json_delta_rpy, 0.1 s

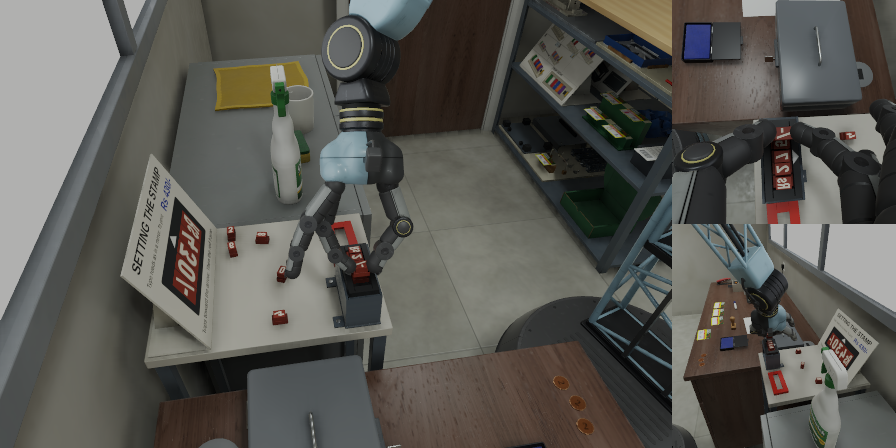R 720 -137 121, 24 53 -81, 93 -37 4, 13, tips 0 -20 175, 30 94 176, 0 16 177, -30 95 176. Camera 931 254 598, -30 -67 -68, -91 41 -1

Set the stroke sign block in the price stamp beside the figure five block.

{"arm": {"position": {"x": 0.3, "y": 0.7, "z": -0.3}, "grip": 0.00}}
